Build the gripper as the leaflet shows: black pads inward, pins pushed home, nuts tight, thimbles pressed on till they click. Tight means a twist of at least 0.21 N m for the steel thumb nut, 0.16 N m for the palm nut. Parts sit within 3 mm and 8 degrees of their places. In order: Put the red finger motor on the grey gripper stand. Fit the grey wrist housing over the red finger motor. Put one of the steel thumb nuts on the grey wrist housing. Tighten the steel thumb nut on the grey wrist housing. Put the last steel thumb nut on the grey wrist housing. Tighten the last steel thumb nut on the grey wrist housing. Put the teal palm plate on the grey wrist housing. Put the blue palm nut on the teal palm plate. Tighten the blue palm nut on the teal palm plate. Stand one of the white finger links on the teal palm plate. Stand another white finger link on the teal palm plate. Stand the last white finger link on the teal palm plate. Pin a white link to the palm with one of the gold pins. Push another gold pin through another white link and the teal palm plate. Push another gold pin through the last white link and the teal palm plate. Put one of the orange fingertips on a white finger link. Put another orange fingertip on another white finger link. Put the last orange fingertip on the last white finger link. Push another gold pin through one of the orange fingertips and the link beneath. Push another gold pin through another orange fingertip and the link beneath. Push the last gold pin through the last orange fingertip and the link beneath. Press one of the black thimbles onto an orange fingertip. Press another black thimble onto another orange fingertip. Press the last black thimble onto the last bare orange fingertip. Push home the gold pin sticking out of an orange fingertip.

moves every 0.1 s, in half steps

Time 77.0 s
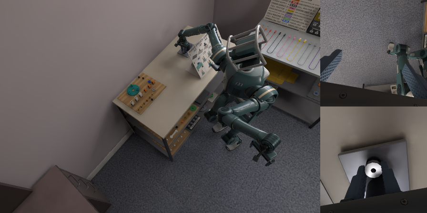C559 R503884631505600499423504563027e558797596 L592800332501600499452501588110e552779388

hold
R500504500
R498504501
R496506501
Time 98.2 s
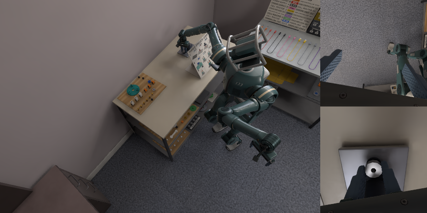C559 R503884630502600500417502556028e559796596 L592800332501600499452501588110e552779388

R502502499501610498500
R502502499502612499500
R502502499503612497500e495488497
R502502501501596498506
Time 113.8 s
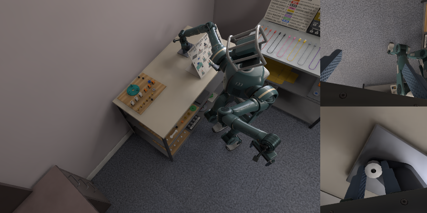C559 R503885630502600499494501600028e557794596 L592800332501600499452501588110e552779388

R501500502500448500500
R500500500498410501500
R499500498498402501500
R500500500498402501500e508508500
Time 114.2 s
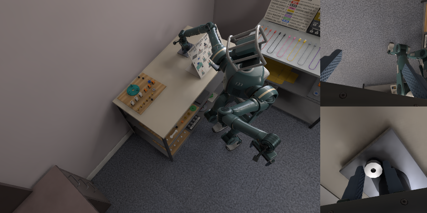C559 R503885631503600500452502588034e558795596 L592800332501600499452501588110e552779388

R498498501499402502500
R500500500498402501500
R500500500498402501500e507512502
R500500500498402501500
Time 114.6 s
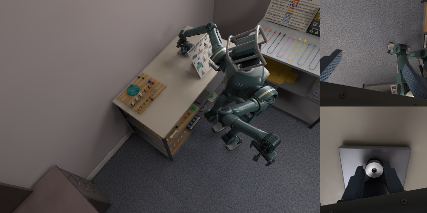C559 R503885630503600500406503534034e559797596 L592800332501600499452501588110e552779388

R500500500498408501500
R500500500498442501500
R500500500498478501500
hold
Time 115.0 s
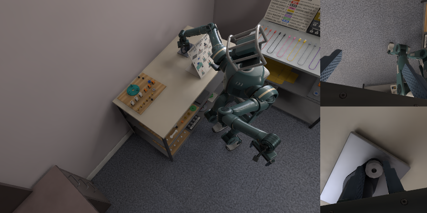C559 R503885630502600500400502491034e560798597 L592800332501600499452501588110e552779388

hold
R500500500502542499492
R500500500502582499500e498498501
R500500500502596499500
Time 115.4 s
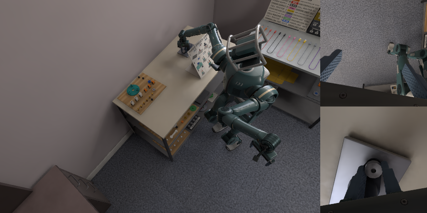C559 R503885630502600500402502519028e559798596 L592800332501600499452501588110e552779388

R502500499501598498500
R502500499501600498500
R502500499501598498500e498494499
R502500499502598499500
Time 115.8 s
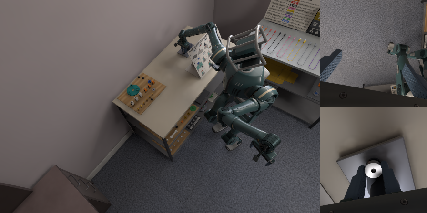C559 R503885630502600499432502573028e558796596 L592800332501600499452501588110e552779388

R502500499502598499500
R502500499501598498500
R500500500501584498506e494498500
R501500502502514499500
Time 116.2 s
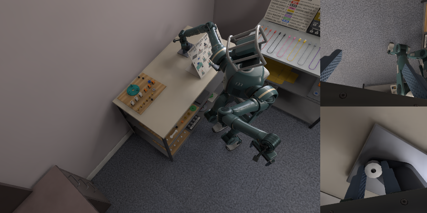C559 R503885630502600499496501600028e557794596 L592800332501600499452501588110e552779388

R501500502500436500500
R500500500498396501500
R500500500496390501500e509514502
R500500500498390501500
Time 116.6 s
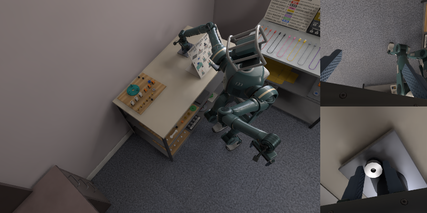C559 R503885631503600500445502584034e558796596 L592800332501600499452501588110e552779388

R500500500498388501500
R500500500498388501500
R498498501496390501500e508512500
R498498501496390501500
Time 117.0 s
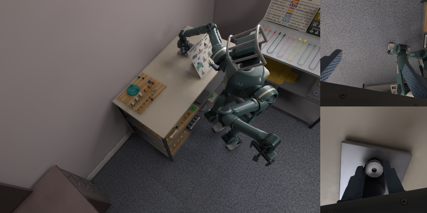C559 R503885631503600500402503517034e559798596 L592800332501600499452501588110e552779388

R500500500499404502492
R500500500500478500500
R502500499502560499500e496496501
R502500501501604498500
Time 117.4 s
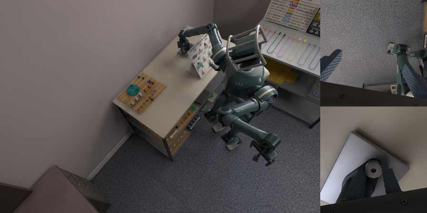C559 R503885630502600500400502498028e559798597 L592800332501600499452501588110e552779388

R502500501501612498500e498494499
R502500501501612498500
R502500499503612497500
R502502499503612497500e498492499
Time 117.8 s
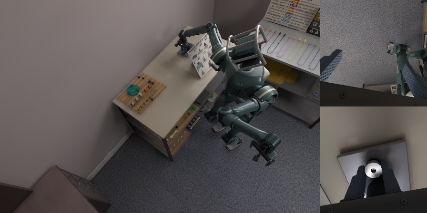C559 R503885630502600499424502565028e558796596 L592800332501600499452501588110e552779388

R502502499504612499500
R502502501502612499500
R502502501501602498506
R502502501501550498500
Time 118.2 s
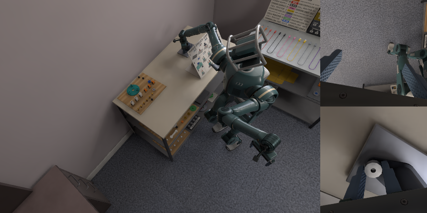C559 R503885630502600500495501600029e557794596 L592800332501600499452501588110e552779388

R500500500500496500500
R500500500500468500500
R500500500498462501500e504508501
R498500499498462501500
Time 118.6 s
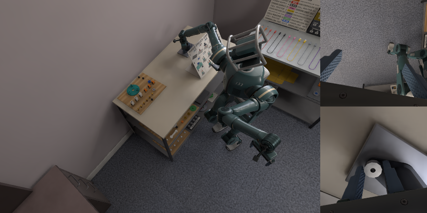C559 R503885631503600500494500600034e557794596 L592800332501600499452501588110e552779388

R500500500500458500500
R500498500500434500500
R501500502498406501500e511514501
R500500500496392501500
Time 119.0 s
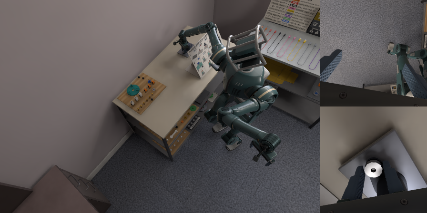C559 R503885631503600500453501588034e558796596 L592800332501600499452501588110e552779388

R500500500496390501500
R500500500499390502500
R500500500499390502500e509510502
R500500500498388501500
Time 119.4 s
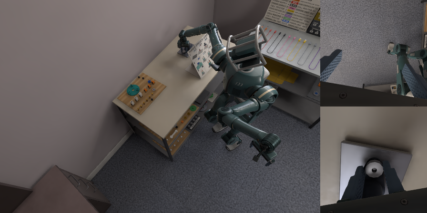C559 R503885630502600500402502517034e560798597 L592800332501600499452501588110e552779388

R500500500498404501492
R500500500500480500500
R500500500502562499500e500498500
R502500501501604498500
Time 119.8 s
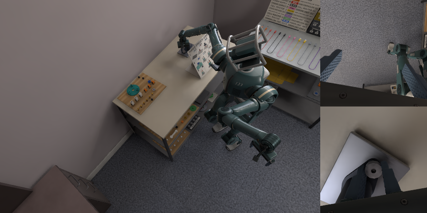C559 R503885630502600500400502499028e560798597 L592800332501600499452501588110e552779388

R502500501501612498500
R502500501501612498500e498492499
R502500501501606498500
R502500501501582498500
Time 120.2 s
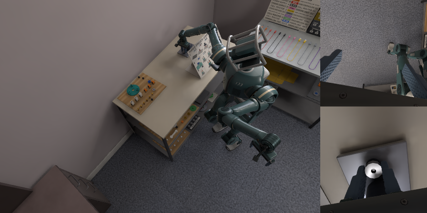C559 R503885630502600499430502571028e559797596 L592800332501600499452501588110e552779388

R502500501501556498500
R502500501502542499500
R502500501502538499500
R502500501501536498500
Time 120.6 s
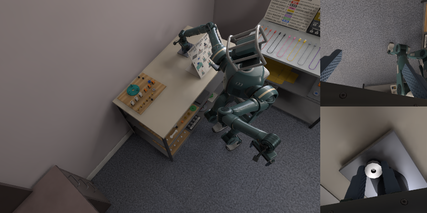C559 R503885630502600499458501591028e558795596 L592800332501600499452501588110e552779388

R502500501501542498500e500502500
R502500501501568498500
R502500501502580499506
R502500501502522499500
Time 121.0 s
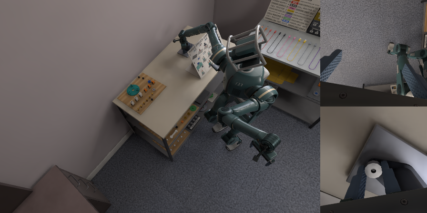C559 R503885630502600499502501600028e557795596 L592800332501600499452501588110e552779388

R502500501500450500500
R500500500498410501500e509512502
R500500500498402501500
R498500501498402501500
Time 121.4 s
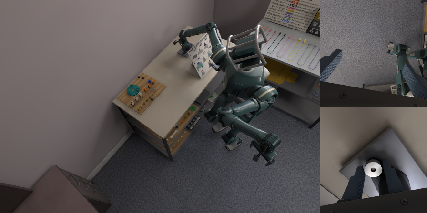C559 R503885631502600500460501592034e558796596 L592800332501600499452501588110e552779388

R498500501498402501500
R499500498498402501500e507514502
R500500500498402501500
R500500500498402501500
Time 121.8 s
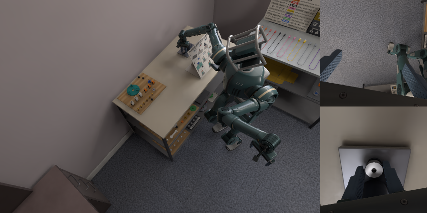C559 R503885630503600500406502534034e559798597 L592800332501600499452501588110e552779388

R500500500498408501500
R500500500498442501500
hold
R500500500500498500500
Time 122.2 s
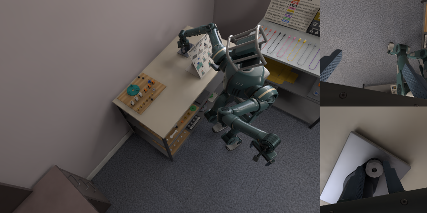C559 R503885631503600500400503491034e560798597 L592800332501600499452501588110e552779388

hold
R500500500500506500492
R500500500500540500500
R500500500502576499500e502498499
